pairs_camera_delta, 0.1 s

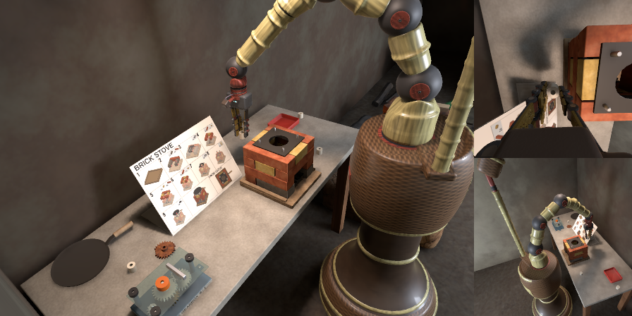R 22 -112 1402, 8 80 59, 79 31 -53, 25. Base. Camera 949, -9 -80 -59

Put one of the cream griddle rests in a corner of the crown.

position x=+12 y=-22 z=-44 rotation rx=-0.1 ry=+0.2 rz=-0.3 grip=-7 | base forward=+0 left=+0 turn_left=+0.0
